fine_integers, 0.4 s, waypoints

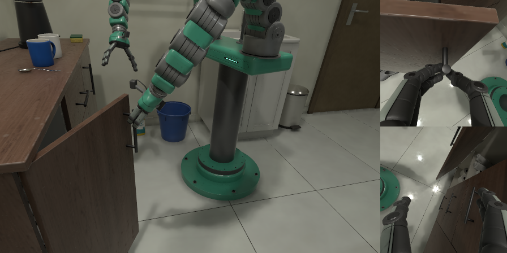R 605 -71 788, 19 54 -82, 94 14 32, 126, tips 0 -75 146, 12 74 147, -12 74 147. L 678 306 700, 35 -45 -82, -74 -67 5, 2, tips 0 11 145, 12 -6 146, -12 -8 146. Camera 909 1008 1088, -47 -74 -48, -86 51 5
60513,-7078,78760,-17416,-22205,-8510,12610,0,-7487,14559,1152,7362,14675,-1151,7362,14675,67832,30628,70012,25266,-11047,7524,152,0,1146,14459,1152,-637,14572,-1151,-795,14593

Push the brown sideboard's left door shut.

60517,-7073,78767,-17411,-22203,-8519,12610,0,-7487,14560,1152,7360,14675,-1151,7360,14675,74164,24299,70106,26565,-8448,7794,0,0,-1687,12737,1152,1466,13359,-1152,1490,13305
